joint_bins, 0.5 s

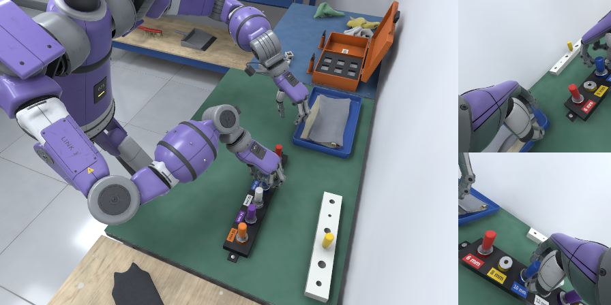R joints 75 21 -70 103 15 -85 71, 526 9 61, 7 3 -100, 100 0 7, 34, tips 15 22 124, 24 71 125, 6 72 125, -10 40 66. L joints 74 64 -60 113 47 -54 38, 527 235 102, 7 -2 -100, -96 26 -7, 35, tips 15 -22 124, 24 -72 125, 6 -72 125, -10 -40 66. Torso joints 437. Base. Camera 648 -516 731, -27 63 -73, 92 40 0

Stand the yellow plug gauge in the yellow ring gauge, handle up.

130 128 131 132 131 123 126 91 128 128 128 128 129 128 128 128 128 128 128 128 128 128 128 128 128 128 128 93 128 128 128 128 128 128 128 128 128 128 128 128 128 128 128 128
